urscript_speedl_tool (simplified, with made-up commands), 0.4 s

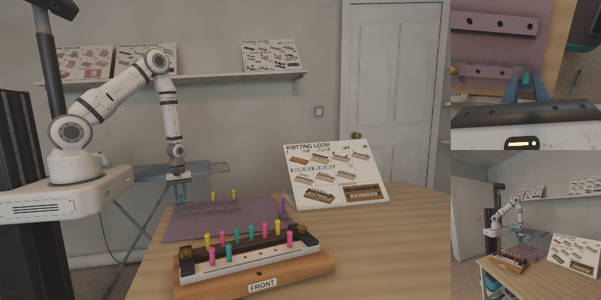R -231 351 915, 0 100 0, -97 0 -25, 25. Base. Camera 406, -1 15 99, 100 6 0

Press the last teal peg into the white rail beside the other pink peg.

speedl(in_tool([0.000, -0.001, 0.000, 0.00, 0.00, 0.00]), a=5)
rq_move(254)
set_base([0.000, 0.000, 0.000])
